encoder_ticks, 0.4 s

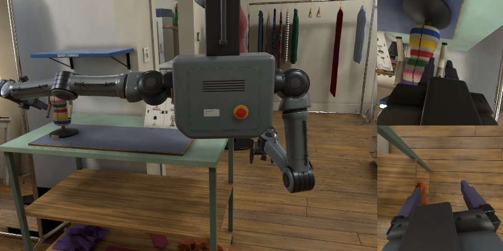R joints -17 6 -10 121 14 -74 -2, 429 -219 649, 50 0 -87, 0 -100 0, 94. L joints -35 96 -3 27 20 81 -78, 385 847 965, 76 -31 -57, 38 93 0, 28. Torso joints 263. Base. Camera -1129 57 1327, 95 5 -30, 5 -100 -4
1859,2111,1932,3426,2203,1205,2023,94,1655,3141,2009,2354,2275,2967,1162,28,263,0,0,2048

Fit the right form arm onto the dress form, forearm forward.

1859,2112,1931,3426,2204,1205,2023,94,1763,3062,1951,2278,2646,3132,1439,28,263,0,0,2048
